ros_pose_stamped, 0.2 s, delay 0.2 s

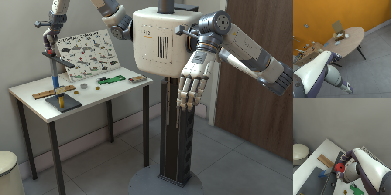R 158 -655 311, 0 0 -100, -29 -96 0, 26, tips 16 25 124, 24 66 125, 6 67 125, -10 40 59, -21 40 54. L 518 347 434, 0 0 -100, -100 0 0, 96, tips 15 12 123, 21 -106 124, 4 -106 125, -13 -107 122, -28 -104 102. Base. Camera 1275 678 841, -76 -48 -45, -54 84 0
right_pose: {position: {x: 0.1585, y: -0.6553, z: 0.3106}, orientation: {x: -0.990, y: 0.144, z: -0.001, w: 0.002}}
right_gripper: {position: 0.0264}
right_thumb: {thumb_x: 0.0160, thumb_y: 0.0247, thumb_z: 0.1244}
right_index: {index_x: 0.0243, index_y: 0.0656, index_z: 0.1253}
right_middle: {middle_x: 0.0063, middle_y: 0.0666, middle_z: 0.1252}
right_ring: {ring_x: -0.0099, ring_y: 0.0402, ring_z: 0.0592}
right_little: {little_x: -0.0213, little_y: 0.0401, little_z: 0.0538}
left_pose: {position: {x: 0.5184, y: 0.3469, z: 0.4336}, orientation: {x: -0.707, y: 0.707, z: 0.000, w: 0.000}}
left_gripper: {position: 0.0960}
left_thumb: {thumb_x: 0.0151, thumb_y: 0.0120, thumb_z: 0.1231}
left_index: {index_x: 0.0211, index_y: -0.1057, index_z: 0.1242}
left_middle: {middle_x: 0.0040, middle_y: -0.1062, middle_z: 0.1253}
left_ring: {ring_x: -0.0125, ring_y: -0.1069, ring_z: 0.1215}
left_little: {little_x: -0.0281, little_y: -0.1044, little_z: 0.1022}
base: {forward: 0.0000, left: 0.0000, turn_left: 0.000}

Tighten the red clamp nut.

right_pose: {position: {x: 0.1589, y: -0.6555, z: 0.3106}, orientation: {x: -0.916, y: 0.402, z: 0.002, w: 0.002}}
right_gripper: {position: 0.0111}
right_thumb: {thumb_x: 0.0170, thumb_y: 0.0488, thumb_z: 0.1174}
right_index: {index_x: 0.0223, index_y: 0.0545, index_z: 0.1216}
right_middle: {middle_x: 0.0055, middle_y: 0.0560, middle_z: 0.1213}
right_ring: {ring_x: -0.0100, ring_y: 0.0409, ring_z: 0.0575}
right_little: {little_x: -0.0212, little_y: 0.0406, little_z: 0.0518}
left_pose: {position: {x: 0.5196, y: 0.3472, z: 0.4329}, orientation: {x: -0.707, y: 0.707, z: 0.000, w: 0.000}}
base: {forward: -0.0001, left: 0.0000, turn_left: -0.001}
